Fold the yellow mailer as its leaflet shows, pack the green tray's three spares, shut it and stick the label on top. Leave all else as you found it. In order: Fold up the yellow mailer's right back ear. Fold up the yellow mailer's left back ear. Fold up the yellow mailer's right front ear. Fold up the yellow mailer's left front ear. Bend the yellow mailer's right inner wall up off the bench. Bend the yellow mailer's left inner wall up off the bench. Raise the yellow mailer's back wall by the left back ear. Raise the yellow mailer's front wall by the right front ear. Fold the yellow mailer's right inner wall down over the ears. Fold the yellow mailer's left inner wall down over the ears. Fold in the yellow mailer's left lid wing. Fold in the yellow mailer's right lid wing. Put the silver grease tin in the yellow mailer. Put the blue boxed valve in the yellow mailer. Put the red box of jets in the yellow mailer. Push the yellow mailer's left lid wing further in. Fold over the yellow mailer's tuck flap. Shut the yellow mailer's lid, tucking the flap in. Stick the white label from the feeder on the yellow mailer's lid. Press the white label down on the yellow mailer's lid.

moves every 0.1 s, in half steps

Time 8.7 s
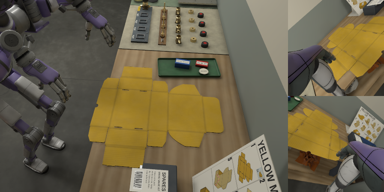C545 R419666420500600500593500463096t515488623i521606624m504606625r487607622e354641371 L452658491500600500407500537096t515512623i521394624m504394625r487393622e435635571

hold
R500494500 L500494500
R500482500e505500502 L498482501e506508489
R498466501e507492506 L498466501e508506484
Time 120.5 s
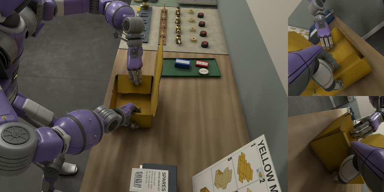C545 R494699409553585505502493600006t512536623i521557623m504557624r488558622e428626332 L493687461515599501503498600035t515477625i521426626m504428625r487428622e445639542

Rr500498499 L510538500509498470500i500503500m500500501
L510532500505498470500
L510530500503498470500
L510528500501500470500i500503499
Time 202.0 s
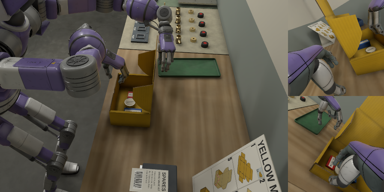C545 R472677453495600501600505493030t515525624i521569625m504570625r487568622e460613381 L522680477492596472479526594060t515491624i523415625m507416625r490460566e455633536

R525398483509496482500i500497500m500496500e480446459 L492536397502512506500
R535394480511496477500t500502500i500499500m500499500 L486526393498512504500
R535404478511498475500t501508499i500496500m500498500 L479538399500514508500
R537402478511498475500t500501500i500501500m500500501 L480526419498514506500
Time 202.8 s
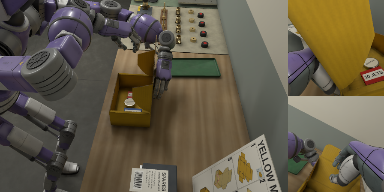C545 R489631445531593519595469496023t515528624i521566625m504566625r487567621e449596362 L514691446480594474493526596060t515491624i523415625m506416625r490460566e463639517

R549418481511498477500e478490469 L496500500
R567446484509498484500e489502481
R581478488504500492500e502514492
R581506492502500496500e510520503
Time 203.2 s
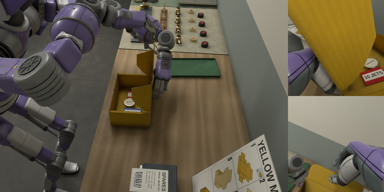C545 R505620442540589524591460495025t515527625i521566625m504567625r487567621e446596357 L514691446480594473493526596060t515491624i523415625m507416625r490460566e463639517

R566526496
R538542498
R512552501
R500552500
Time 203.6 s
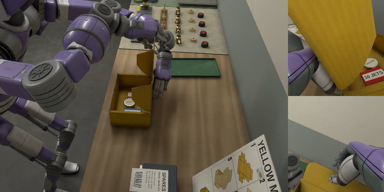C545 R511630441540588524591460495025t515527625i521566625m504567625r487567621e449601358 L514691446480594473493526596060t515491624i523415625m506416625r490460566e463639517

R500544500
R500526500
hold
hold
hold
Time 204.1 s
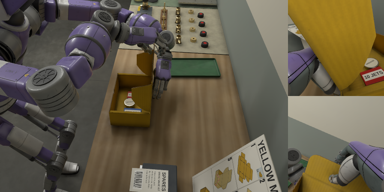C545 R512634441541588524591459495025t515527625i521566625m504567625r487567621e449605358 L514691446480594473493526596060t515491624i523415625m506416625r490460566e463639517

R500500500
hold
L498500500
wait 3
Rt500506500i500496500m500495500r500495500
hold
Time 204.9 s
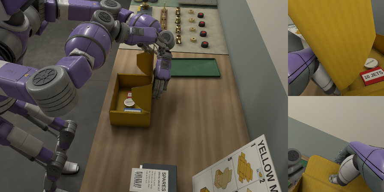C545 R512634441541588524591459495023t515528625i521565625m504566625r487566622e449605358 L514691446480594473493526596060t515491624i523415625m506416625r490460566e463639518

Rt500506500i500496500m500495500r500495500
Rt500506500i500496501m500495500r500495500
Rt500506500i500496501m500495500r500495500
Rt500506500i500495500m500495500r500495500 Lt501500500
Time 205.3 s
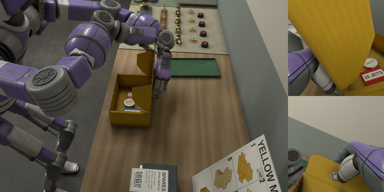C545 R511634441541588524591459495010t515535625i521560626m504559626r487559622e449605358 L514691446480594473493526596060t515491624i523415625m506416625r490460566e463639518

Rt500506499i500493499m500495499r500495500
Rt500501499i500493499m500495499r500495500
R494500500498500494500i500494500m500495500r500495500
R486502501499500484500i500500499r500496500e498500498
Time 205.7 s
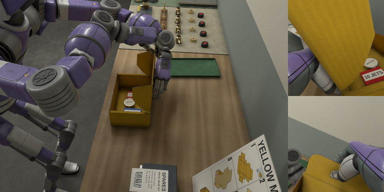C545 R511634441542588523591458495003t515536625i521554626m504553625r487553622e449605357 L514691446480594473493526596060t515491624i523415625m506416625r490460566e463639518

R478504501499502476500t500510497i500497498m500500499r500496500
R474506501498502472500t502523492i499490495m500498497
R472506502498500470500t503532486i499484493m501495496
R474508503498500470500t503532485i499482492m501493496r501493497 Lt499500500
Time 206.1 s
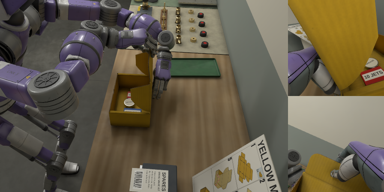C545 R507635441556580522582443495000t516539624i521554625m504553624r487551622e449608357 L514691446480594473493526596060t515490624i523415625m506416625r490460566e463639518

R476508503498500470500t503530485e508520506
R478510503498500470500e508520508 Le502500500
R480512501500500468500r502495497e508524508 Lt501501500
R480514501500500468500
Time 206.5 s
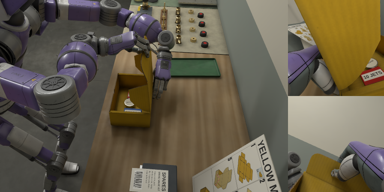C545 R502636442574563521565424497000t515540624i517554624m505553624r487551622e451612358 L514691446480594473493526596059t514490624i523415625m506416625r490460566e463639518

R480520501500502468500
R480524501498502468500t504528486i503482492r501493496 Lt502501500
R482528501498500470500
R482536501498500470500 Lt503502500
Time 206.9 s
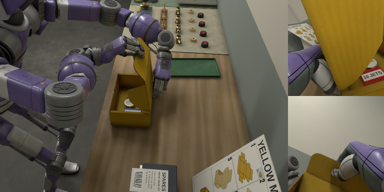C545 R497638442587544521546411498000t515541623i518554625m505553624r487552622e453619360 L514691446480594473493526596059t514490624i523415625m506416625r490460566e463639518

R484542501500502472500e509556517
R488546501499502474500t503526487m500491496e503568512
R494540502499502482500e498560506
Lt504502500
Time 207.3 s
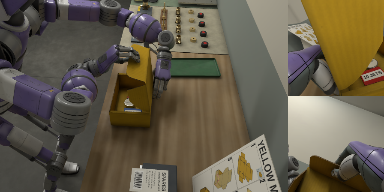C545 R494644442594526520527404498000t515541624i518553624m505553624r486553622e454631363 L514691446480594473493526596060t514491624i523415625m506416625r490460566e463639518

R504514500
Rt503528486i501485493m500493496
hold
Rt503526488m500493497r502492496
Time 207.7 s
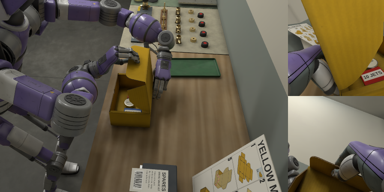C545 R494644443595525520526404498000t514540624i517552624m504553624r486553622e453632363 L514691446480594473493526596060t514491624i523415625m507416625r490460566e463639518

R502516500t502513495i502492497m500497499r501496498 Lt504502501
R496526500t501500500i501500500m501500500r500500501e496526500
R496532500500500504500t501499500i501501500m500501500r500501500e490540493
R500536500500500506500t500499500i500502500m500502500r500501500e484548491
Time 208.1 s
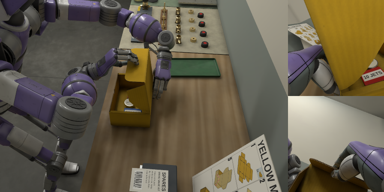C545 R493647443595526520527404498000t514538624i518553624m504554624r486554623e453636363 L514691446480594473493526596060t515491625i523415625m507416625r490460566e463639518

R504536500500500506500t500499500i500502500m500501500r500501499e484542491
R506538498500500508500t500499499i500502499m500501499r500501499e486534493
R506536498499500510500t501493499i501509500m500505499r501506499e490524495
R508534498499500512500t501486499i501515500m500510499r501508498
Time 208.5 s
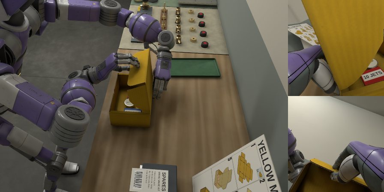C545 R492653443594528520529404498015t514532624i518559624m504565626r485566624e450643361 L514691446480594473493526596060t515491625i523415625m506416625r490460566e463639518

R508530498501500514500t502479499i503522500m500515498r501514496 Lt504501499
R506524498501502514500i502516500m500514497r502511496
R504516500501502516500t500491500i502509500m500512497r503510496
R500506500501500518500t499499501i501502501r503505497
